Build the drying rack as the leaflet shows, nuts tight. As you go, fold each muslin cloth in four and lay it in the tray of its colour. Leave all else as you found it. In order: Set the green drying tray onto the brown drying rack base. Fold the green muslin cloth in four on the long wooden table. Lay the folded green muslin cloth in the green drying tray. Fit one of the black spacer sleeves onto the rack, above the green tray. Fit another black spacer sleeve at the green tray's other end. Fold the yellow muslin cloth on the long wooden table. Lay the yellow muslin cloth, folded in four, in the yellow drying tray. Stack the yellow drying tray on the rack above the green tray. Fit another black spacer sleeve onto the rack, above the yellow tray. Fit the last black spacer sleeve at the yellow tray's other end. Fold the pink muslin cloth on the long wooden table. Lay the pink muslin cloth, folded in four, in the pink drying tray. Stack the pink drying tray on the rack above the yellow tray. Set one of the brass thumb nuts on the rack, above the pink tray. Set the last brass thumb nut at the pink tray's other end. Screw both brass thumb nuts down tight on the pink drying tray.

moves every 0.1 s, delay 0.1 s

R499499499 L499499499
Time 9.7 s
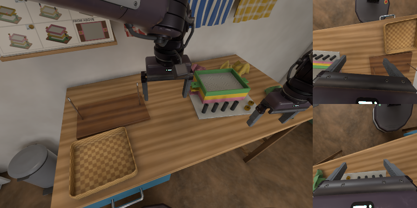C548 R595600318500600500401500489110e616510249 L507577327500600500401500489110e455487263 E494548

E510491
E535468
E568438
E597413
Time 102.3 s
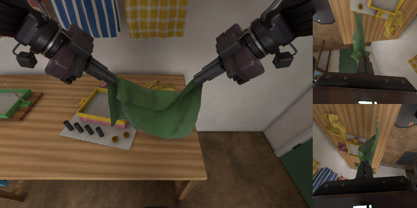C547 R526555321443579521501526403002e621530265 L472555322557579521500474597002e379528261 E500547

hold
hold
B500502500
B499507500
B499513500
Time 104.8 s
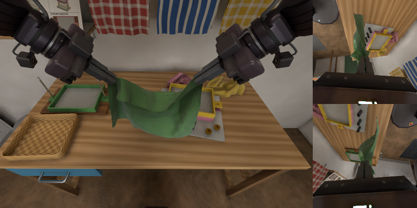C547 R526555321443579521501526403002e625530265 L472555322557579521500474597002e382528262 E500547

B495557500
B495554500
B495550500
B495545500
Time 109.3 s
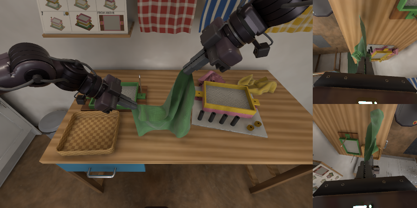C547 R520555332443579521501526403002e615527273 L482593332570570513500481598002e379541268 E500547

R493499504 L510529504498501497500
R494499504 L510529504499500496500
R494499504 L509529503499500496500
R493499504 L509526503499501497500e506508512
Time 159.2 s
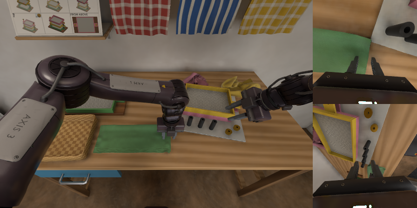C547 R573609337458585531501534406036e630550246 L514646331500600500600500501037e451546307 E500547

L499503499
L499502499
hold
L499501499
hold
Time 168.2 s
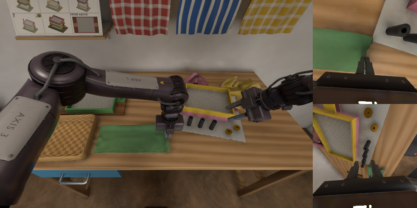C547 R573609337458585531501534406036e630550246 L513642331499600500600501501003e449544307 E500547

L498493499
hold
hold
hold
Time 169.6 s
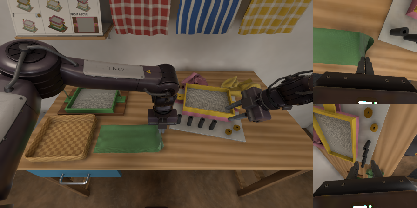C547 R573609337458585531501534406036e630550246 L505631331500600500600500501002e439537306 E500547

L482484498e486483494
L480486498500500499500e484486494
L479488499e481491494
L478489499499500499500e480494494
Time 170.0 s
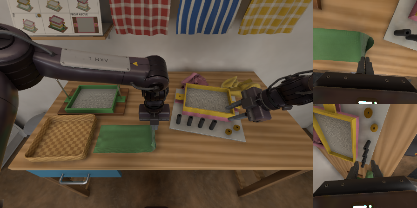C547 R573609337458585531501534406036e630550246 L497625330500600501600500501002e432530304 E500547

L478490499499500498500
L479490499
L479489499500500499500
L479489499500500499500
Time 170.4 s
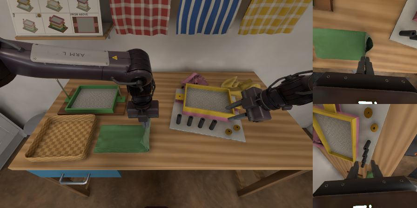C547 R573609337458585531501534406036e630550246 L488620330503600500600497501002e422527300 E500547

L478490498500500499500
L478491498500500498500
L478495499500500497500
L478500499500500497500
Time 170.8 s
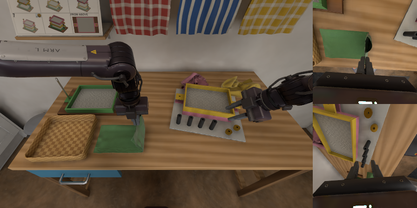C547 R573609337458585531501534406036e630550246 L480616330505600500600495501002e412526296 E500547

L478503499500500496500
L478505499500500495500
L478506499500500495500e477506486
L478506498501500495500
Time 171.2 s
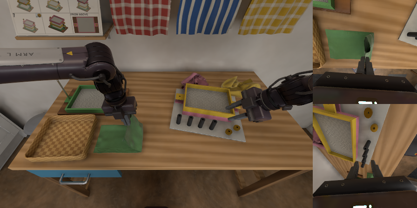C547 R573609337458585531501534406036e630550246 L471617330510599500599490501002e402528291 E500547

L480505499501500495500
L481505499500500495500
L485504499
L489503499500500498500
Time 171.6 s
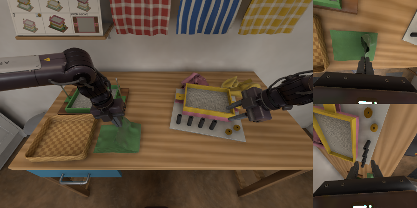C547 R573609337458585531501534406036e630550246 L461619330519598500598481501002e392531284 E500547

hold
L498500499
hold
hold
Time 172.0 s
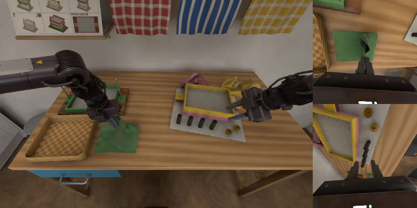C547 R573609337458585531501534406036e630550246 L458620330521598500598479501002e390533282 E500547

hold
hold
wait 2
L497502499500500499500
L494504499500500498500
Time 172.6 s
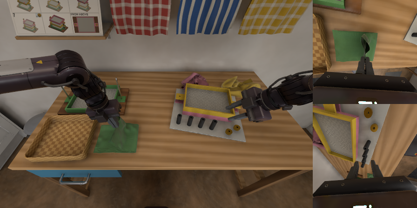C547 R573609337458585531501534406036e630550246 L458620330520598500598480501002e390533282 E500547

L491506499500499497500
L489508499500500496500
L488509499501500495500
L487510499501500495500
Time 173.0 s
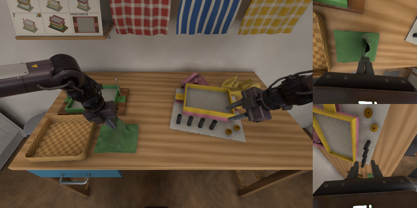C547 R573609337458585531501534406036e630550246 L456623330524597500597476501002e387535279 E500547

L486510498500500496500
L486510498500500496500
L487510499500500496500
L487511499500500496500
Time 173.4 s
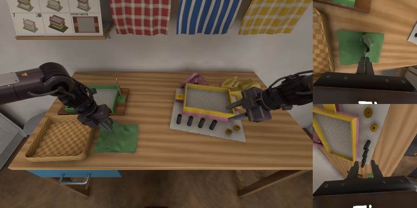C547 R573609337458585531501534406036e630550246 L449628330531595500595469501002e382539274 E500547

L488512499500500495500
L488512499500500495500
L488512499500500496500
L489512499501500496500
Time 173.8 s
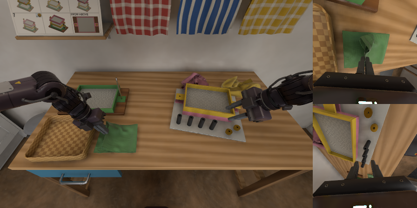C547 R573609337458585531501534406036e631550246 L444633330537593500593463501002e379543270 E500547

L489512499501500496500
L488512499500500497500
L489511499500500497500
L490510499500500497500
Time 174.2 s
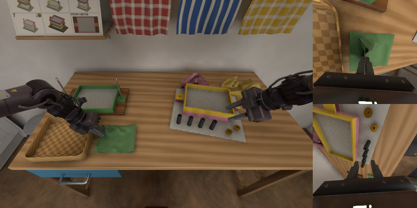C547 R573609337458585531501534406036e631550246 L439639330542591500591458501002e378546268 E500547

L492507499
L494504499500500499500
L497502499
hold
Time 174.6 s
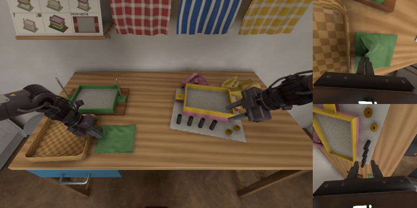C547 R573609337458585531501534406036e631550246 L436642330545589500589455501002e377547266 E500547

hold
hold
hold
L497500499500500502500
L495501499500500505500
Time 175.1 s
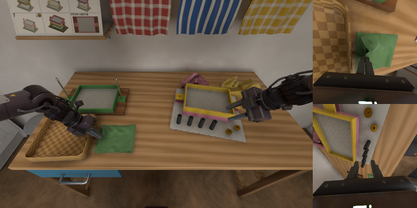C547 R573609337458585531501534406036e631550246 L435643330545589500589455501002e377547267 E500547

L496501499
hold
hold
hold
L500499499501500500513
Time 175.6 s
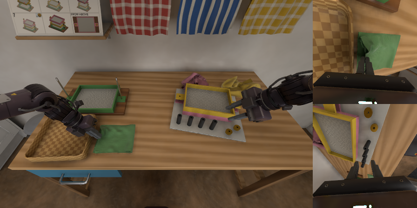C547 R573609337458585531501534406036e631550246 L434643330541591500591459501002e377547267 E500547

hold
hold
hold
hold
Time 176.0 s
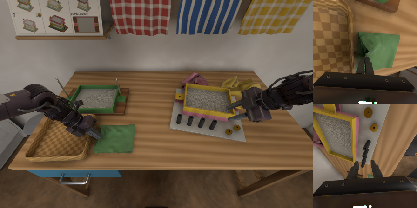C547 R573609337458585531501534406036e631550246 L434643330541591501591459500004e377547267 E500547

hold
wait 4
L501500499
hold
hold
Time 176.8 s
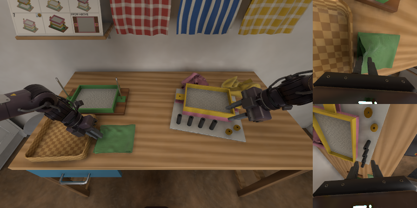C547 R573609337458585531501534406036e631550246 L434643330541591501591459500015e377547267 E500547

hold
L499497499
L497494499
L496491499
L496488499
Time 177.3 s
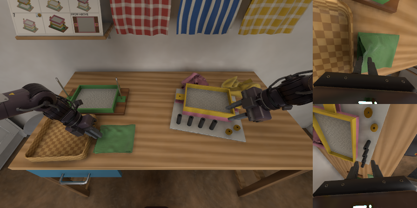C547 R573609337458585531501534406036e631550246 L433642330541591501591459501015e377547266 E500547

L495486499
L494486499499499501503
L495486498498495501500
L496487497497491501505
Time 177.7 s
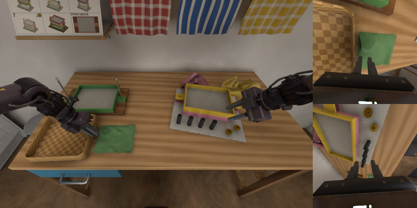C547 R573609337458585531501534406036e631550246 L431636330540591501591460502015e376546264 E500547

L497488495495488502500
L498488495494486503507
L498489495494485503500
L498489494494485503504
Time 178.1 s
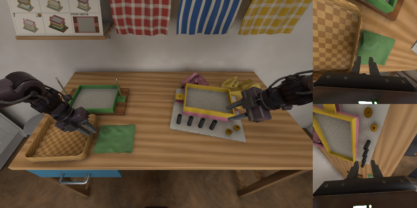C547 R573609337458585531501534406036e631550246 L430631329538593501591463520023e375545262 E500547

L497488494494485502500
L497488495494485502500
L498489495495487502500e501493500
L499490495495488502503e501494501
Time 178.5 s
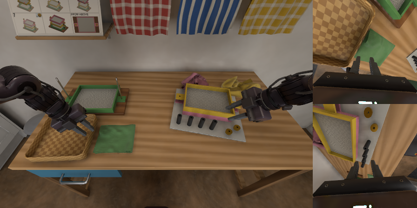C547 R573609337458585531501534406036e631550246 L429626326534594501583470546027e374545260 E500547

L499492496496490502500
L499495496497493502500
hold
L499499499500499500500
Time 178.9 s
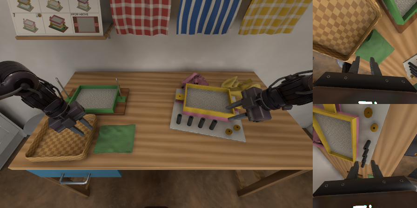C547 R573609337458585531501534406036e631550246 L429623325531595500577475558030e374543259 E500547

hold
hold
L506500499500503501500
L513501500501506503503
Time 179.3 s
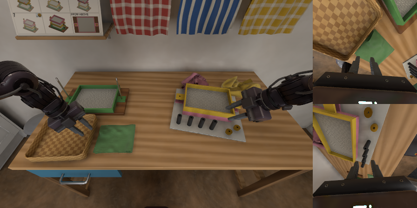C547 R573609337458585531501534406036e631550246 L429623325531595501577474558030e374543259 E500547

L519502502502508504500
L524503503502510505506
L528503504503512506500
L530504504503513506500
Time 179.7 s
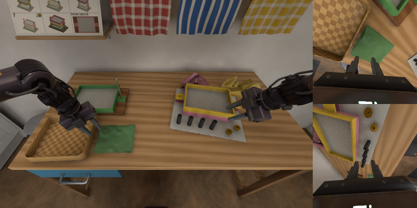C547 R573609337458585531501534406036e631550246 L438624326524597499586479546036e378541266 E500547

L530504504503513506500e523489531
L530504504503513506504
L530505504503513506500
L529507504503513506500
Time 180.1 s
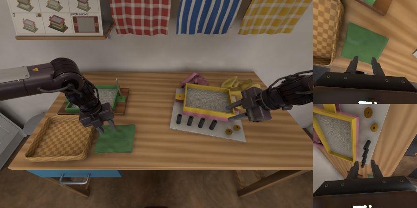C547 R573609337458585531501534406036e630550246 L451627328515599499595486527040e387536279 E500547

L528511502502512506500
L527516501501510506500
L525517501501509505500
L522516500501508504500
